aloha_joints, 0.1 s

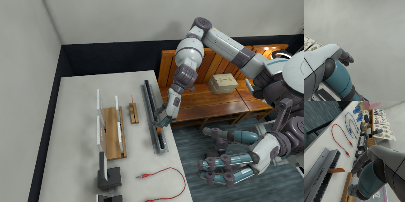R joints 138 49 -94 121 75 -44 -18, 724 -23 156, 59 -1 -81, 3 100 1, 32, tips 22 31 153, 30 84 155, 6 84 155. L joints 10 116 58 143 38 -85 150, 648 241 461, 89 -29 -36, -43 -81 -41, 119, tips 21 14 152, 30 -130 154, 6 -130 154. Torso joints 269. Base. Camera 831 381 848, -10 -59 -80, -100 6 8
[0.173, 2.018, 1.007, 2.503, 0.666, -1.488, 2.609, 1.00, 0.021, 0.014, 0.152, 0.030, -0.130, 0.154, 0.006, -0.130, 0.154, 2.408, 0.850, -1.642, 2.113, 1.304, -0.770, -0.313, 0.27, 0.022, 0.031, 0.153, 0.030, 0.084, 0.155, 0.006, 0.084, 0.155, 0.269, 0.000, 0.000, 0.000]

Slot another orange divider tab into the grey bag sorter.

[0.173, 2.018, 1.007, 2.503, 0.666, -1.487, 2.609, 1.00, 0.021, 0.013, 0.152, 0.030, -0.130, 0.154, 0.006, -0.130, 0.154, 2.404, 0.836, -1.638, 2.122, 1.133, -0.869, -0.065, 0.27, 0.022, 0.031, 0.153, 0.030, 0.084, 0.154, 0.006, 0.084, 0.155, 0.269, 0.000, 0.000, 0.000]
